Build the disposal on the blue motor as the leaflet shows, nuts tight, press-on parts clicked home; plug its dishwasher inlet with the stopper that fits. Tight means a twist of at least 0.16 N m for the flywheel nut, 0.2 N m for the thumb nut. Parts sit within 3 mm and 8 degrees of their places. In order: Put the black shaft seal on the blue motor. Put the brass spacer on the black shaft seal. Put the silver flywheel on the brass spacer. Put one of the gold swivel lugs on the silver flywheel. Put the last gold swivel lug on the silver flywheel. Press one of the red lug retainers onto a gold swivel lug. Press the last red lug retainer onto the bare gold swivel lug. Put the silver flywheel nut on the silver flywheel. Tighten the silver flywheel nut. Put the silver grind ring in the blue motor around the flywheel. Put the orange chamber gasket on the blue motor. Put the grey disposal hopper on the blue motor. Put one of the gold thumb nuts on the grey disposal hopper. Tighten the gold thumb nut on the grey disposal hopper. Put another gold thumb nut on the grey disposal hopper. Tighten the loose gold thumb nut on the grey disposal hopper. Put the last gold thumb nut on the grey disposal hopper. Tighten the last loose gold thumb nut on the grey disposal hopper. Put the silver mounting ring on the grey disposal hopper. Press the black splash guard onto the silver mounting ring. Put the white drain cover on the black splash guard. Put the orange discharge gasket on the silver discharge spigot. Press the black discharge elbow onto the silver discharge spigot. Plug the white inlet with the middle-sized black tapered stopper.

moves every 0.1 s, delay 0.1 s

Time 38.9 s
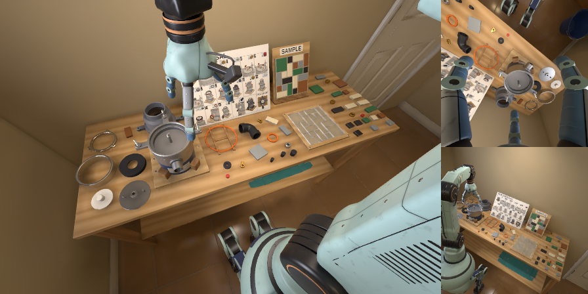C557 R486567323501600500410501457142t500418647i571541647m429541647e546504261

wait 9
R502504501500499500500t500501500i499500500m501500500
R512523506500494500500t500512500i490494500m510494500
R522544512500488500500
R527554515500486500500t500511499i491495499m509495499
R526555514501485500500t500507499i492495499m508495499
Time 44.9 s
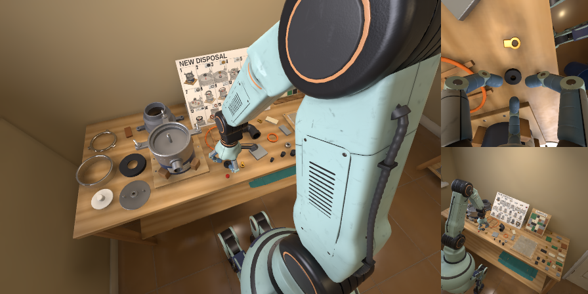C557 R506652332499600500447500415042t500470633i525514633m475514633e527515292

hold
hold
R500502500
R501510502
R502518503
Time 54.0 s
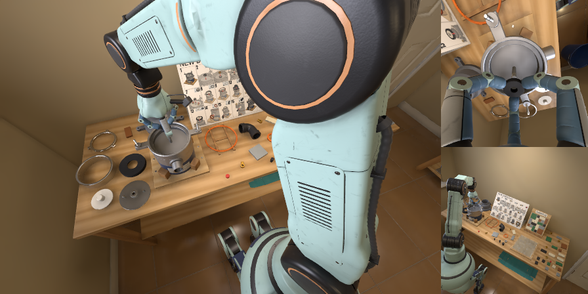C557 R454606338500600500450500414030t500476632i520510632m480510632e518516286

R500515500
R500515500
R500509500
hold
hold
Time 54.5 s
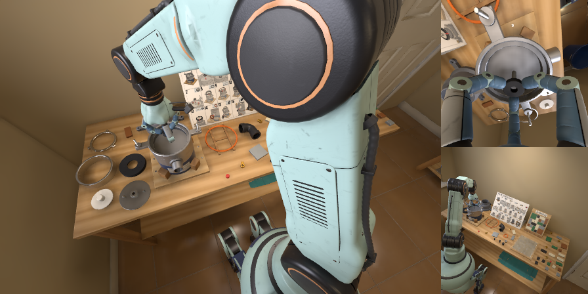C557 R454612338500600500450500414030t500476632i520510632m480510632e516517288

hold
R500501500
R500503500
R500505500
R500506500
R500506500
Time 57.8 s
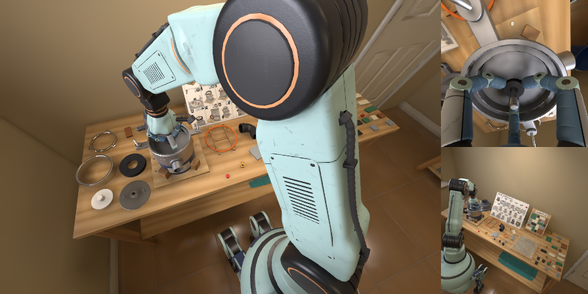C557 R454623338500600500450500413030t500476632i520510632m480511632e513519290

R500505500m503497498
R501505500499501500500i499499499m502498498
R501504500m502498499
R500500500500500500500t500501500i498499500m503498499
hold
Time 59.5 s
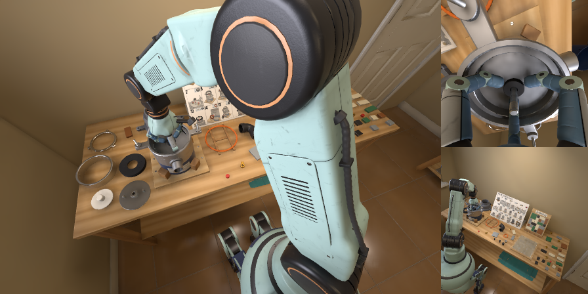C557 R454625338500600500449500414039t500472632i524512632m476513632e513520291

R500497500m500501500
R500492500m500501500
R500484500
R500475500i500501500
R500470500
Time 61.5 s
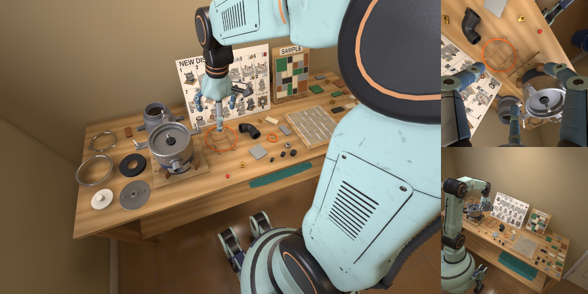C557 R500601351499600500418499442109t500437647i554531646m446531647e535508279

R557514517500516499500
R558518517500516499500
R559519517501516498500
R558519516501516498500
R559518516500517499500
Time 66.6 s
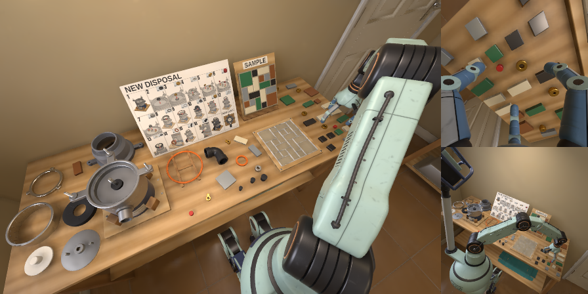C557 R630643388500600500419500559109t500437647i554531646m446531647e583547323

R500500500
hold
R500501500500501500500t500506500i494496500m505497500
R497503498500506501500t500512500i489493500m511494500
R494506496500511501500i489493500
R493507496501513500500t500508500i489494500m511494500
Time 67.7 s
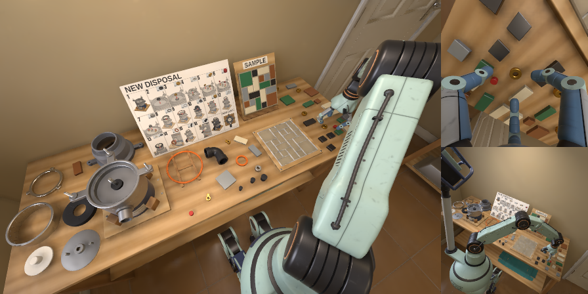C557 R626648385500600500439500579066t500452647i532518639m466519641e582546322

R499525500t500511489i497498498m504498496
R500520500t500512491i497499500m503499499
R500511500500500500500m502499499
Rt500505501i494496497m507496496
R499502500t500504502i486492492m515491492
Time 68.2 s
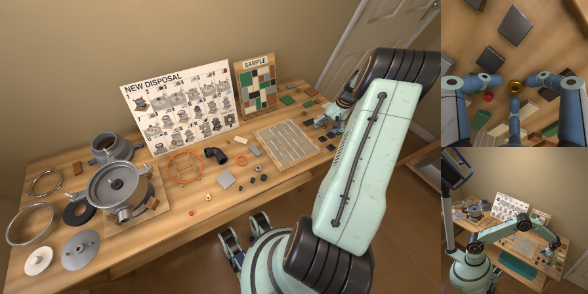C557 R625658385500600500442500581041t500471633i524514633m475515633e583550325

Rt500511497i480488486m521488486
Rt500513493i483490488m517490488
Rt500511492i486492495m514492495
R500500500t500503497i496498504m503498505
Rt500496502i499502506m500502507
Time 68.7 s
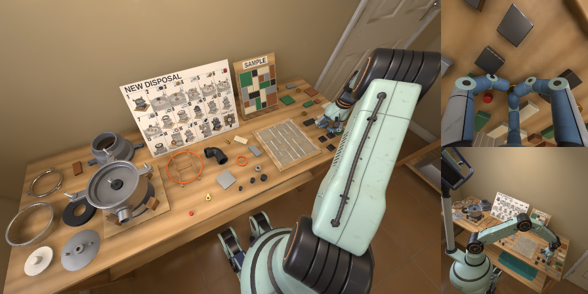C557 R625659385500600500442500581005t500484628i507502623m493502622e583550325

Rt500496504i500503505m500503506
Rt500498503i499502504m501502504
Ri499501503
Rt500505502i500502505m500502505
Rt500505502i499502505
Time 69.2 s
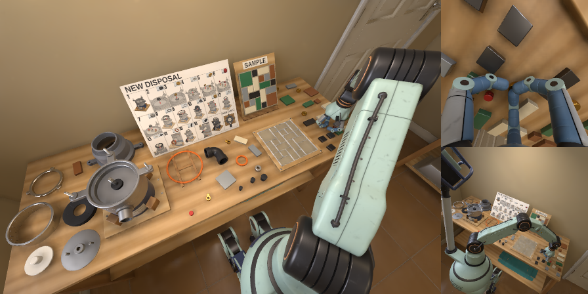C557 R626658385500600501442499581005t500481631i506502628m494502628e583550325

Rt500505501i499501504m501501504
R500501501t500495500i513510503m488509503
R500504500t500487501i522515503m483512503
R499506500i524517501
Ri521514502m485509503
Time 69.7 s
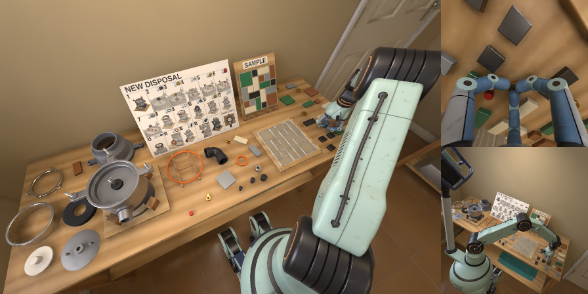C557 R626657385500600500442499581015t500480633i513507630m488506630e583550325

Rt500498499i508505501m487508504
Rt500499501i497498501m488508505
Rt500499500i493495501m489507506
hold
Rt500499499m502499501
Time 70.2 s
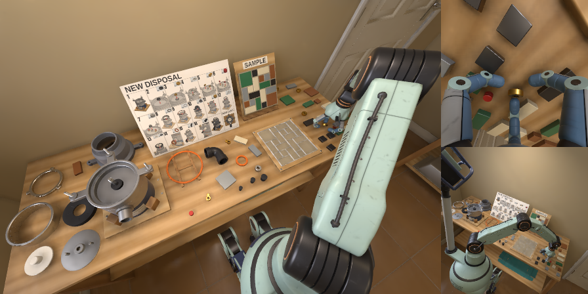C557 R625658385500600500442500581044t500473633i526516633m472516633e583550325

R500498499m504497500
R500493499m506496499
R500486500
R500481500
R500478500
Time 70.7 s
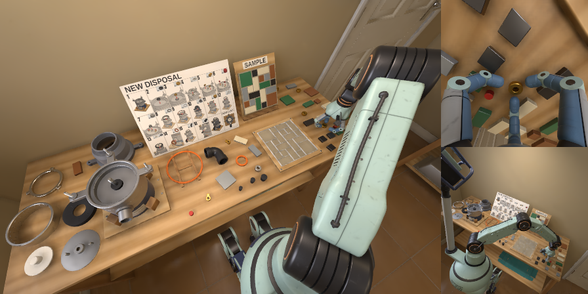C557 R625655385500600500442500581039t500472632i524514633m476514633e582549324

R500479500t500501500
R500487501
hold
hold
R500503501500485500500
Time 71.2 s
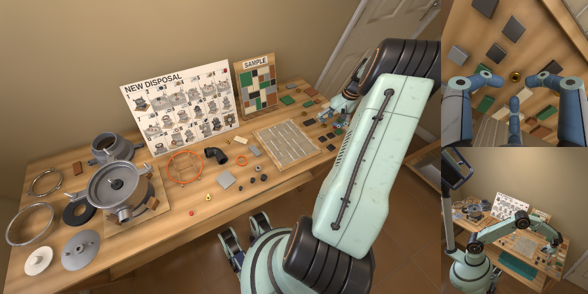C557 R625647385500600500442500581038t500473632i524514633m477513633e581545322

R500506502500470500500
R500508503500464500500
R500507503500465500500
R500507503500465499500
R500507503500464499500
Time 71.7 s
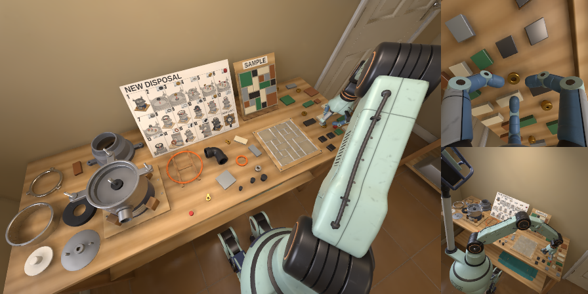C557 R625650386499600500411499545038t500473632i524514633m477513633e582547323

R500507503500464500500
R500507503500467500500
R500504502500479500500
hold
hold
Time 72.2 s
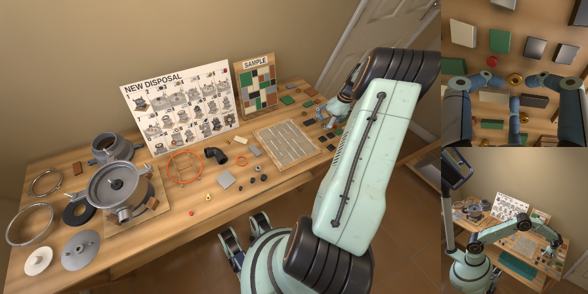C557 R625654387500600499401499488038t500473632i524514633m477513633e582550325

hold
R500501500501500500500
R500503500
R501505500500499499500
R501506500500498499500
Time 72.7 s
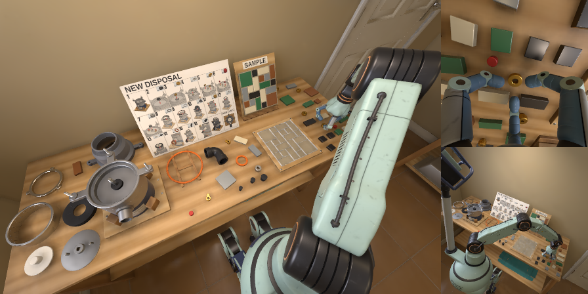C557 R625654388500600500401500486038t500473632i524514633m477513633e582550325

R500505500
R500505500
R500505500
R500505500
R500505500
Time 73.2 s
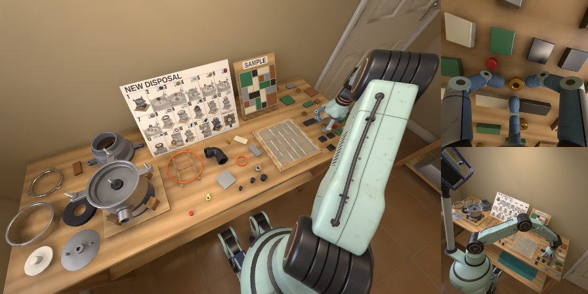C557 R625657388500600500401500485038t500473632i524514633m477513633e583551326

R500505500
R500504500
R500500500
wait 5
Rt500503500i497498500m503498500
Rt500504500i496497500m505498500
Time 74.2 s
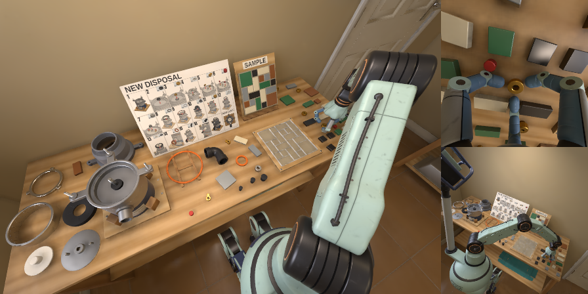C557 R625658388500600500401500485038t500473632i523514633m477513633e583552326

Rt500504500i496497500
Rt500504500i496497500m505498500
Ri495498500m504497500
Rt500503500i495498500m504497500
Rt500503500i499500500m504497500
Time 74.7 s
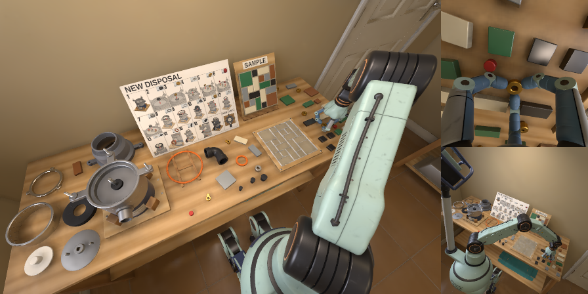C557 R625658388500600500401500485024t500479633i517510633m483510633e583552326

Rt500499499i499499499m501500499
R500501500t500501498i496498497m504498497
Ri495497497
R500501500i496498498m503499498
R500501500i497498499m502499499
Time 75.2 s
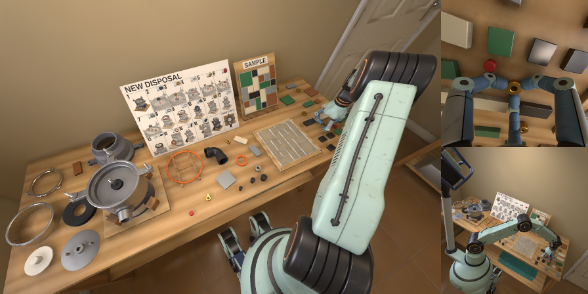C557 R625659388500600500401500485022t500479632i516509632m485509632e583552326

R500501500
R500502500
hold
R500501500t500502499m503498498
Ri496498498m504498498
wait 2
R498495499
R494490497500498500500
R480485492501496500500
R465483485500494500500
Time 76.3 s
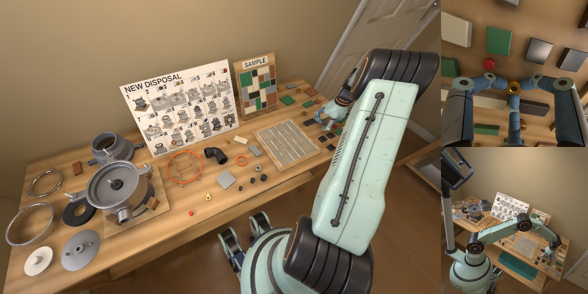C557 R624657387500600500401500484022t500479632i516509632m485508632e582550325

R454480480500491500500
R448479478500490500500
R446480477499490500500
R445480476499490500500
R446480477499490501500
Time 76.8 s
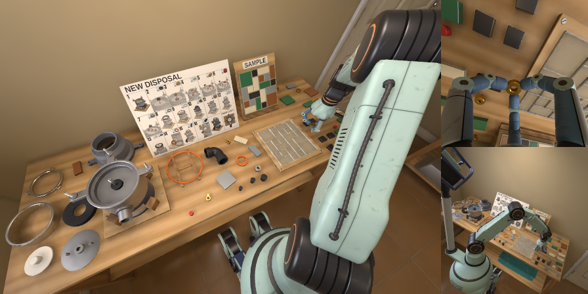C557 R600647376501600501405501469022t500479632i516509632m485508632e566531316

R446480477499489501500
R446480477499489501500
R445480477499490501500
R445480477499490501500i497497498m503497498
R446480477499490500500
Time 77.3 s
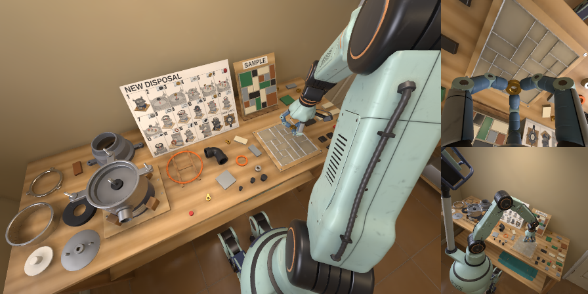C557 R571636364501600501413501451022t500479632i516509632m485508632e550517300

R446480477499490500500
R444480476499490501500
R446480477499490501500
R446480477499489501500
R445480477499489501500
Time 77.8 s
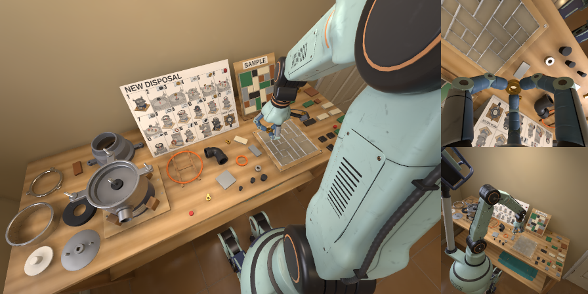C557 R542626351501600501424502435022t500479632i516508632m485508632e540509282

R445480477499490501500
R445480477499490501500
R444480476499490502500
R445480476499490502500
R444480476499490501500
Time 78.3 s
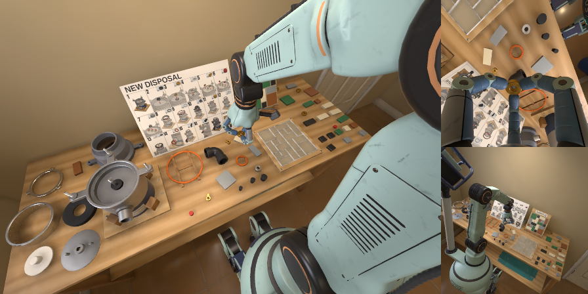C557 R513615338501600501438502422022t500479632i516508632m485508632e540506270

R445480477499490501500
R444480477499490501500
R444480477499489501500
R445483476499489501500t500503499i497499499
R444488476499490501500
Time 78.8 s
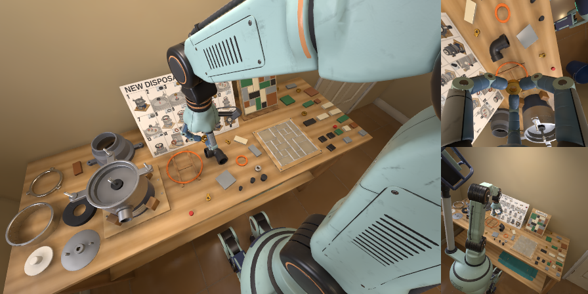C557 R484604325501600501454502411022t500479632i516508632m485508632e539505269

R442493476499490501500
R443499476499490501500
R443504475499490501500
R442506475499490501500
R441507475499490501500
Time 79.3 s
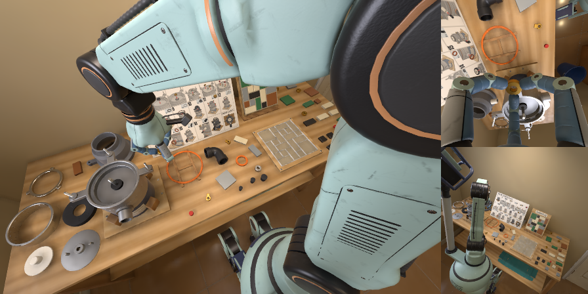C557 R455602312501600501471501404022t500479632i516508632m485508632e526509275

R442507476499490501500
R444508476500490501500
R452514479500491501500
R463518484499493501500
R479512491
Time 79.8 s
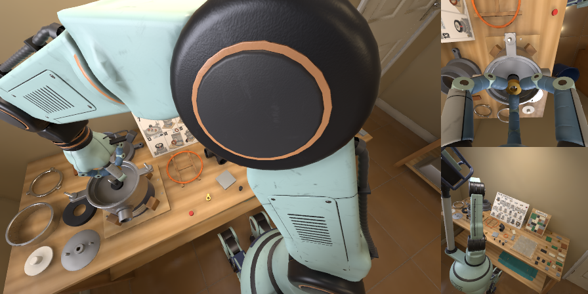C557 R426606299501600501489501401022t500479632i516508632m485508632e505518277

R492505497500499501500
hold
hold
hold
R499502501
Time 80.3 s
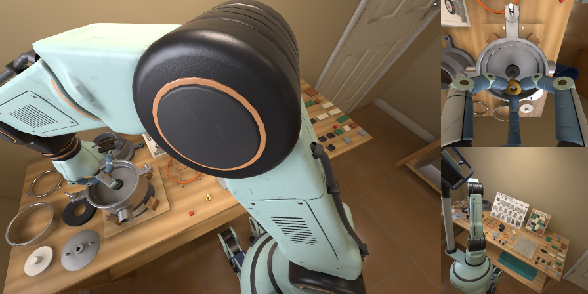C557 R420609297500600500492500400022t500479632i516508632m485508632e500521277

R499504501
R499505501
R498505500
R498505500
R499506500
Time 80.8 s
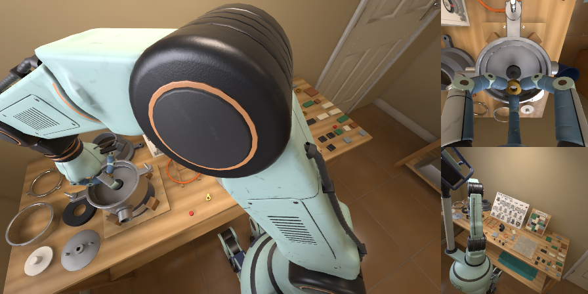C557 R419612297500600500492500400022t500479632i516508632m485508632e499521277

R500506500
R500506500
R500505500
R500505500
R500505500
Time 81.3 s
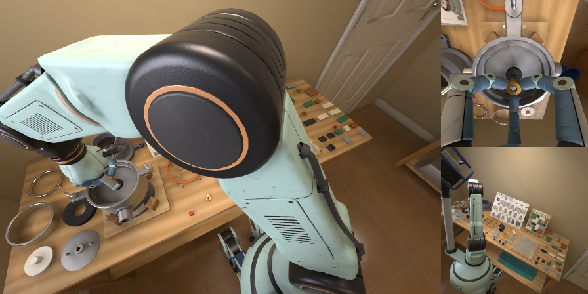C557 R419615297500600500492500400022t500479632i516508632m485508632e498522278

R500506500
R500506500
R500505500
R500505500
R500506500
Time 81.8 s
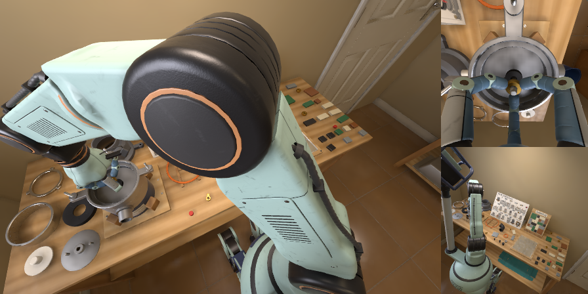C557 R419618297500600500492500400022t500479632i516508632m485508632e497523278

R500506500
R500506500
R500505500
R500505500
R500505500
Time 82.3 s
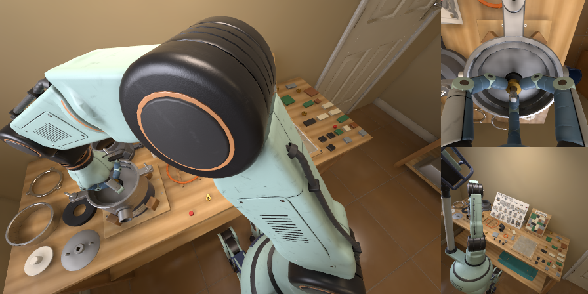C557 R419621297500600500492500400022t500479632i516508632m485508632e496524278

R500506500
R500506500
R500505500
R500500500
hold
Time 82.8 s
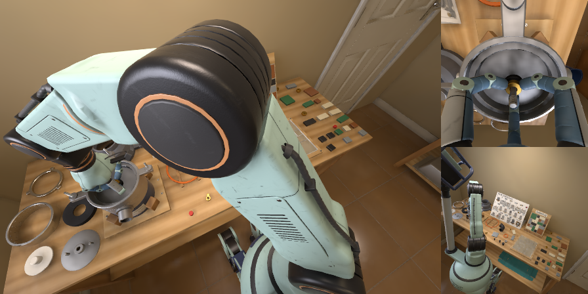C557 R419623297500600500493500400021t500479632i516508632m485508632e495524279

R500500500
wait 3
Rt500502499i497499499m502498499
Rt500501500i499500500m501500500
Rt500499500i501501500m499501500
R500500500t500496500i503502500m497502500
Rt500495500i504502500m496502500
hold
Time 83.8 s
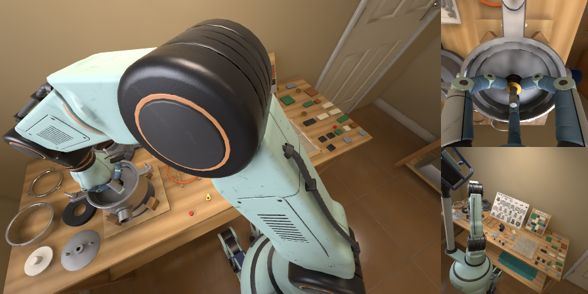C557 R419623297500600500492500400025t500478632i517509632m483509632e496524279

Rt500499500i503501500m497501500
Ri502501500m498502500
R500499500i501501500m498502500
R500495500i501501500
R500489500
